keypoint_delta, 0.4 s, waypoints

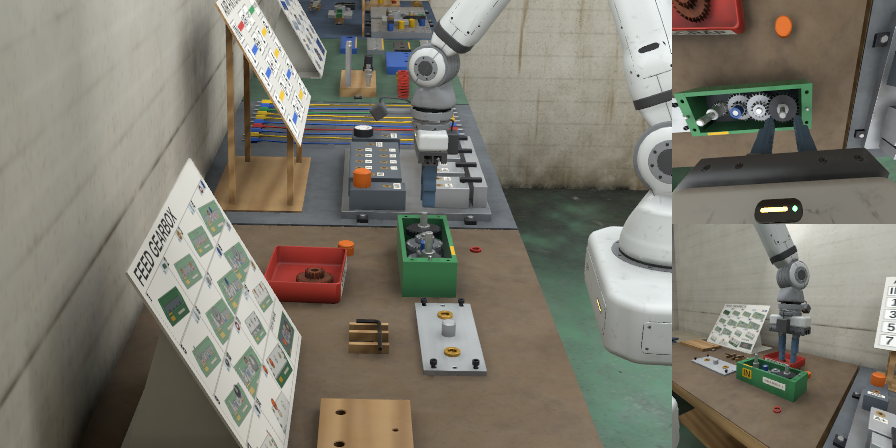R 160 564 1787, 0 100 0, 0 0 100, 27. Base. Camera 672, 0 33 95, 100 -1 0

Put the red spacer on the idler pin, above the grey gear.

R568514523501499495501499507 B500500500
